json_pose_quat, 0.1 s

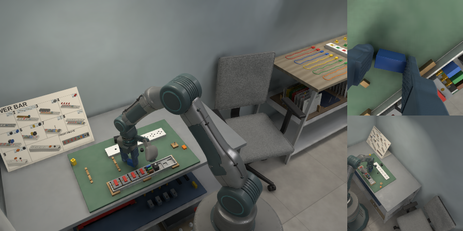R 520 159 843, -8 -4 -100, -89 -44 9, 45. Base. Camera -285 532 1862, 62 -46 -64, -59 -81 1
{"arm": {"position": [0.520, 0.159, 0.843], "rotation": [0.039, 0.848, -0.527, -0.024], "gripper": 0.045}, "base": [0.000, 0.000, 0.000]}

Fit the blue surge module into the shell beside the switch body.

{"arm": {"position": [0.520, 0.159, 0.844], "rotation": [0.038, 0.849, -0.527, -0.024], "gripper": 0.031}}
